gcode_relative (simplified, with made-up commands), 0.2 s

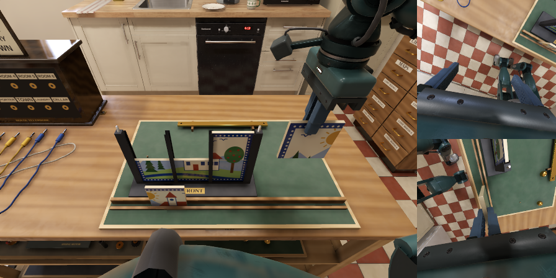R 348 -253 1094, 0 0 -100, 98 -19 0, 7. L 315 372 1135, 0 0 -100, 0 -100 0, 110. Base. Head -11 45. Camera 109 -16 1338, 69 -13 -71, -19 -98 0

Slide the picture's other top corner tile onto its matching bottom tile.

T1 G91 G1 X13.6 Y33.1 Z30.7 A0.0 B0.0 C0.0 S0.5
